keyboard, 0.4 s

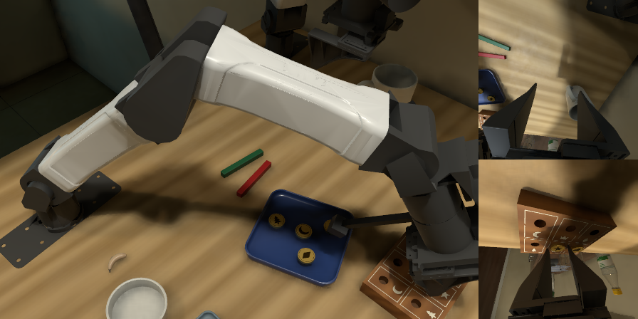R 257 545 301, 51 85 -14, 24 1 97, 33. L 151 428 668, 1 100 4, 63 -4 77, 75. Camera 582, 0 72 69, 100 0 0

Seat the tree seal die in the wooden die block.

R> a7 r13 w4
